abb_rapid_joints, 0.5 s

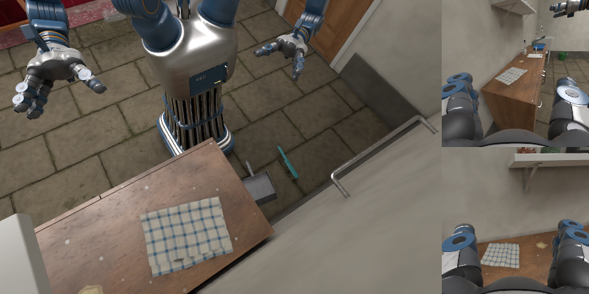R joints 56 -11 -5 144 119 61 -64, 348 -450 1274, 98 -18 -7, -19 -98 -9, 115, tips 0 -72 116, 15 70 117, -15 70 117. L joints 23 30 -8 132 78 74 -82, 394 127 1130, 38 -92 -7, -93 -38 -3, 115, tips 0 72 116, 15 -71 117, -15 -71 117. Torso joints 278. Camera 742 -346 1675, -31 26 -91, 52 85 7
T_ROB_R: MoveAbsJ [55.8,-11.5,-5.4,143.6,118.7,60.7,-64.5], vmax, fine, tool0;
T_ROB_R: g_MoveTo 114.6;
T_ROB_R: Set_thumb [0.0,-71.6,115.8];
T_ROB_R: Set_index [15.2,70.4,117.4];
T_ROB_R: Set_middle [-15.2,70.4,117.4];
T_ROB_L: MoveAbsJ [23.4,30.1,-8.2,132.0,78.4,74.4,-81.5], vmax, fine, tool0;
T_ROB_L: g_MoveTo 114.6;
T_ROB_L: Set_thumb [0.0,72.0,115.6];
T_ROB_L: Set_index [15.2,-70.7,117.3];
T_ROB_L: Set_middle [-15.2,-70.7,117.3];
Set_torso [278.3];

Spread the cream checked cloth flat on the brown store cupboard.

T_ROB_R: MoveAbsJ [55.1,-12.2,-5.7,143.4,118.5,60.0,-63.8], vmax, fine, tool0;
T_ROB_L: MoveAbsJ [23.3,29.3,-8.0,132.1,78.3,74.4,-80.9], vmax, fine, tool0;
Set_torso [259.6];
